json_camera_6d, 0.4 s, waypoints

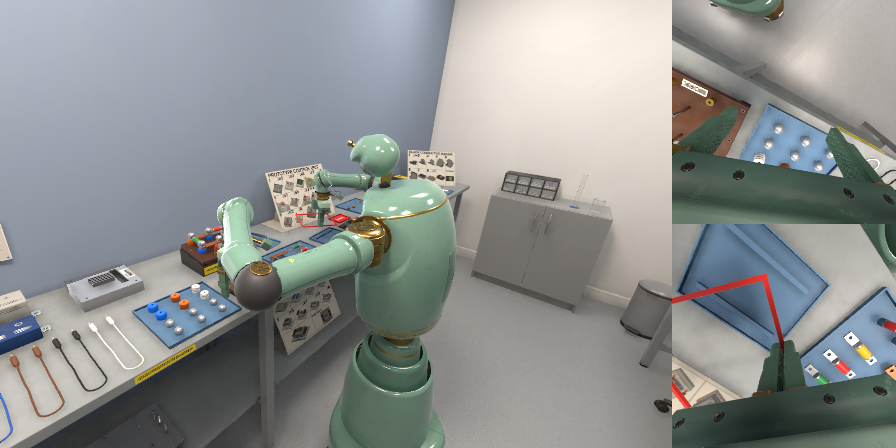R -71 -1 1448, -7 93 37, 33 37 -87, 4. L -278 167 903, -7 93 37, -36 32 -88, 110. Base. Camera 627, 7 -93 -37
{"right": {"position": [-0.071, -0.001, 1.448], "rotation": [0.941, -0.059, 0.332, 0.330, 0.370, -0.869], "gripper": 0.004}, "left": {"position": [-0.278, 0.167, 0.903], "rotation": [0.930, 0.194, -0.311, -0.360, 0.323, -0.875], "gripper": 0.110}, "base": [0.000, 0.000, 0.000]}

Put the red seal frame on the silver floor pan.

{"right": {"position": [0.009, -0.024, 1.521], "rotation": [0.987, 0.116, -0.108, -0.143, 0.362, -0.921], "gripper": 0.000}, "left": {"position": [-0.278, 0.167, 0.903], "rotation": [0.930, 0.195, -0.311, -0.360, 0.322, -0.876], "gripper": 0.110}, "base": [0.000, 0.000, 0.000]}
